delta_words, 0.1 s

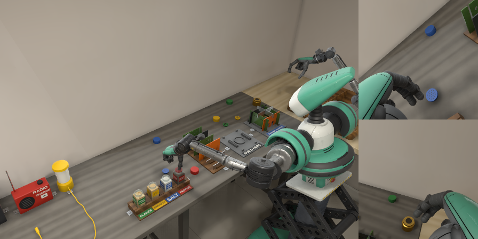R 693 830 1730, -45 88 -17, -57 -13 81, 60, tips 16 9 125, 24 84 125, 6 84 125, -10 41 66, -22 39 59. L -24 1017 1137, 0 100 -2, 62 -1 -78, 52, tips 14 -13 124, 24 -80 125, 6 -80 126, -10 -41 66, -22 -39 60. Base. Camera 1130, 0 56 83, 100 0 0

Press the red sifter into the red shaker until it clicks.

R left 4 up 1 tipaway 0 open 1t500499500i500499500m500500500r500500500l501500500 L left 1 down 21 away 1 tipaway 1 close 2t503498501i500501500m500500500r500500499l500500500 B500500500
